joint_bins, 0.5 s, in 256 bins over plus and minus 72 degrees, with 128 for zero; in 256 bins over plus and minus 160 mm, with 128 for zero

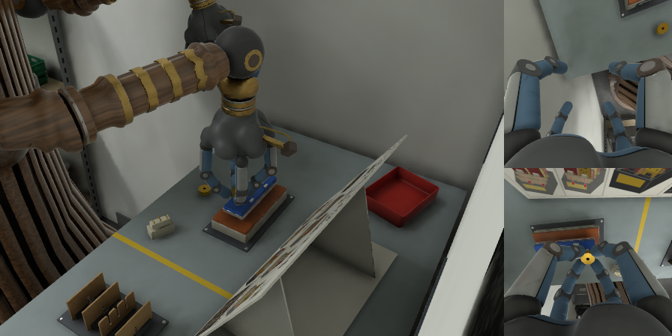R joints -62 -33 45 121 23 -96 -150, 388 -296 904, 0 0 -100, -100 9 0, 22, tips 0 -21 178, 21 -1 177, 0 21 178, -21 0 178. L joints -9 -17 -15 127 -3 -93 96, 431 47 973, 27 -14 -95, -29 -95 6, 108, tips 0 64 179, 64 0 179, 0 -64 179, -64 0 179. Torso joints 597. Base. Camera 246 -990 1485, 19 78 -60, 97 -22 2

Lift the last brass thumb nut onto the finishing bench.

147 119 122 138 131 128 147 9 128 128 128 128 128 128 128 128 128 128 128 128 128 128 128 128 128 128 128 141 128 128 128 128 128 128 128 128 128 128 128 128 128 128 128 128
